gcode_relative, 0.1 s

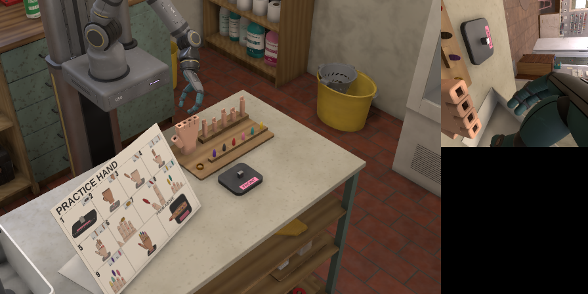R 440 48 192, 0 -61 -79, 100 0 0, 37, tips 12 14 104, 18 64 105, 4 64 105. Base. Camera 1618 -879 1251, -57 52 -63, 67 74 0

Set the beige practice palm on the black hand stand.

G91 G1 X-0.7 Y0.6 Z-9.5 A0.0 B0.0 C0.0 S37.6
